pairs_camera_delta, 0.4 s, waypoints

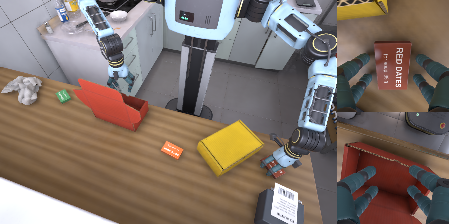R -216 -118 842, -1 61 79, 100 3 0, 49, tips 18 -33 131, 19 32 131, -19 33 131, -19 -33 131. L 436 223 735, -1 61 79, 92 -31 25, 69, tips 18 42 131, 19 -43 131, -19 -43 131, -19 43 131. Base. Camera 730, 1 -62 -79

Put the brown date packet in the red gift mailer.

R: position x=+0 y=+0 z=+0 rotation rx=+0.0 ry=+0.1 rz=+0.0 grip=+1 thumb thumb_x=+0 thumb_y=+0 thumb_z=+0 index index_x=+0 index_y=+0 index_z=+0 middle middle_x=+0 middle_y=+0 middle_z=+0 ring ring_x=+0 ring_y=+0 ring_z=+0 | L: position x=-1 y=+1 z=+1 grip=-22 thumb thumb_x=+0 thumb_y=-12 thumb_z=+0 index index_x=+0 index_y=+12 index_z=+0 middle middle_x=+0 middle_y=+12 middle_z=+0 ring ring_x=+0 ring_y=-12 ring_z=+0 | base forward=+0 left=+0 turn_left=+0.0
